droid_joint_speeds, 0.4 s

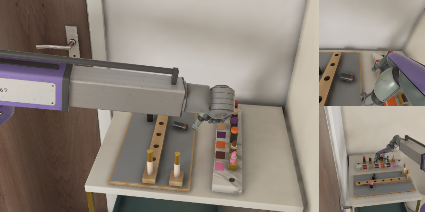R joints -26 81 252 46 -79 -49, 622 449 906, -47 11 -88, 23 97 0, 36, tips 15 10 122, 15 87 122, 6 36 87, -8 31 78, -18 32 70. Torso joints 690. Base. Camera 874 -530 1619, -31 77 -55, 93 37 0

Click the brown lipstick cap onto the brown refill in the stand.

[-0.12, -0.17, 0.070, 0.30, -0.42, 0.03, 0.74, 0.000, 0.012, 0.000, 0.000, -0.018, 0.002, 0.000, 0.000, 0.000, 0.000, 0.000, 0.000, 0.000, 0.000, 0.000, 0.000, 0.000, 0.000, 0.000]
